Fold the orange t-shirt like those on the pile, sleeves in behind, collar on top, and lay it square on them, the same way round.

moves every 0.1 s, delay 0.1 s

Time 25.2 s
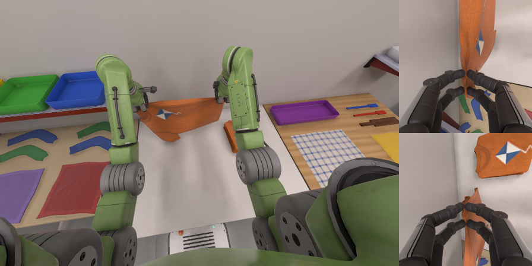C555 R525617389494590542513543411000t519491644i518507643m482509644r482492644e541598296 L436617376494590543513543411001t518509644i518492644m482491644r482508644e446608288 E492555

R502513482501500500500 L502513483500500500500
R502514482 L503514482501500500500
R502514481 L503514481
R503514481 L503514481
R503515481 L502515481
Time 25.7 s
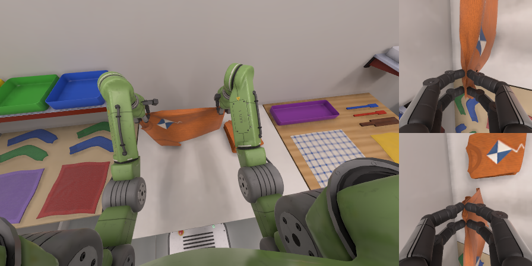C555 R526624380494590544513544411000t519491644i518507643m482509644r482492644e543605286 L438624367494590544513544411001t518509644i518492644m482491644r482508644e447615279 E492555

R503516482501500500500 L502516481501500500500
R503517481 L502516481
R503516480501500500500 L503516481501500500500
R503516480 L503517480
R502517481501500500500 L503517480501500500500
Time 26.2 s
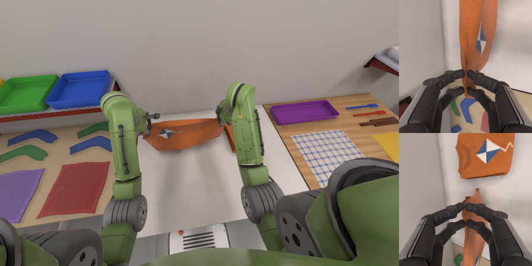C555 R528633370494589545513545412000t519491644i518507643m482509644r482492644e545611274 L439633358494589545513545412001t518508644i518492644m482491644r482508644e448622267 E492555

R502517481 L502517481
R503518481501500500500 L502517481501500500500
R503518481 L503518481
R502518481501500500500 L503518481501500501500
R502517481501500500500 L503518481
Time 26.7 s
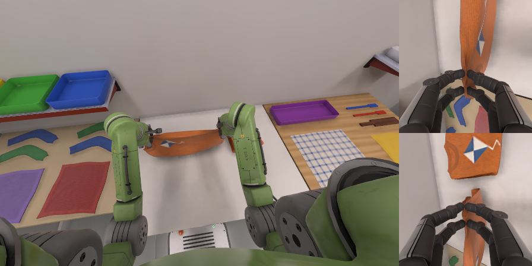C555 R529642361494588546513547413000t519491644i518507643m482509644r482492644e547617262 L440642348494588546513547413001t518508644i518492644m482491644r482508644e449628254 E492555

R503518480501500500500 L502518480501500500500
R503518480502500500500 L502518480502500500500
R503518481 L503517481502500500500
R502518481501500501500 L503517481502500500500
R502518481502500501500 L503518482
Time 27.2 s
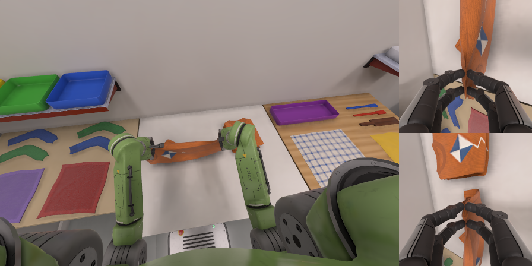C554 R530652351494587549513549414000t519491644i518507643m482509644r482492644e550621249 L442652339493587548513549414001t518508644i518492644m482491644r482508644e450632240 E492555

R503518482 L502518482502500500500
R503518483502500500500 L502518482
R503517483 L502518482502500501500
R502517482502500500500 L503518483
R502517483 L503517483502500500500
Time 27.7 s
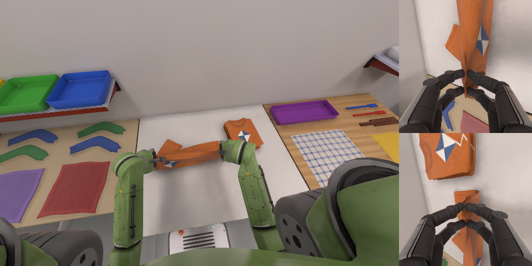C554 R532661342493586551512551415000t519491644i518507643m482509644r482492644e553623237 L443661330492586551512552415001t518508644i518492644m482491644r482508644e451634225 E492555

R502517484502500500500 L502517483
R502517484 L502516484501500500500
R502516484502499501500 L502516484502500500500
R502515484 L502515484
R503514485501500500500 L502515485
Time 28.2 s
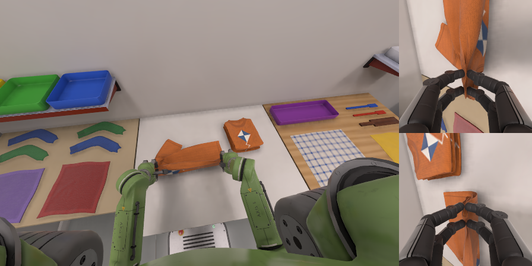C554 R533670334492584554512554417000t519491644i518507643m482509644r482492644e556622226 L444670321492584553512554417001t518508644i518492644m482491644r482508644e451632212 E492555

R502514485 L502514486501500501500
R502514486501500500500 L502514485
R502514487 L502513486501500500500
R502513487501500500500 L502513486
R502512487501500500500 L502512487501500500500
